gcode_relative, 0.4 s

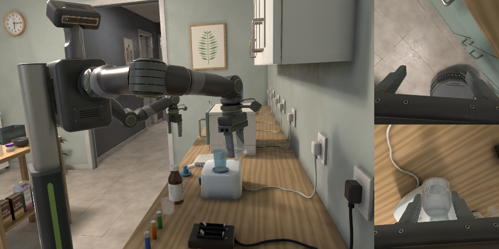R 384 -584 162, 3 -8 -100, -95 -31 0, 53. L 641 234 49, 0 0 -100, 0 -100 0, 110. Camera -233 -1252 432, 54 82 -19, 83 -55 -5

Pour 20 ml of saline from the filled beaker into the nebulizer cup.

T1 G91 G1 X-1.5 Y-0.9 Z0.3 A0.0 B0.0 C0.0 S49.0
